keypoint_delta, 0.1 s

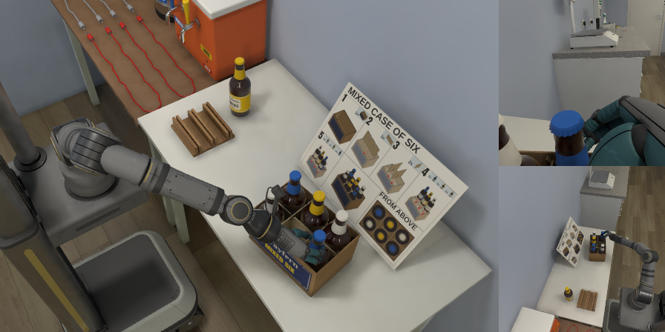R 158 1022 552, 68 64 36, 47 0 -88, 27, tips 12 19 105, 17 58 105, 3 59 105. Base. Camera 1204, 0 80 61, 100 0 0

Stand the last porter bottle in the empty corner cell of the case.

R499500500497501505501501497t500499500i500501500m500501500
